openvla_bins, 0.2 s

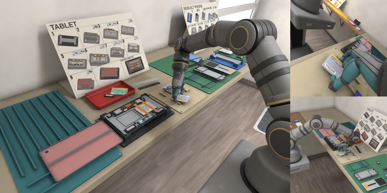R 142 9 779, 14 86 50, -50 50 -71, 34, tips 12 7 93, 12 71 93, 5 37 62. Base. Camera 1303, 4 -82 -57

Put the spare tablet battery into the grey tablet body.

128 128 128 128 128 128 81 129 133 126 129 124 126 128 128 128 128 128 128
